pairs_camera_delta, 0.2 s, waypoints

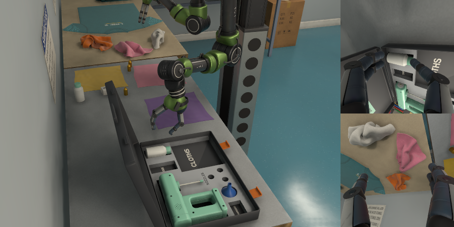R -155 -591 2032, -24 65 72, -15 71 -69, 126, tips 0 -75 146, 12 74 147, -12 74 147. L -28 56 1317, -42 83 36, 90 34 27, 56, tips 0 37 145, 12 -36 147, -12 -36 147. Base. Camera 884, 0 -83 -56

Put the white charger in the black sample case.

R: position x=+0 y=+0 z=+0 | L: position x=-41 y=-21 z=+48 rotation rx=+2.5 ry=-11.3 rz=-2.5 grip=+1 thumb thumb_x=+0 thumb_y=+0 thumb_z=+0 index index_x=+0 index_y=+0 index_z=+0 middle middle_x=+0 middle_y=+0 middle_z=+0
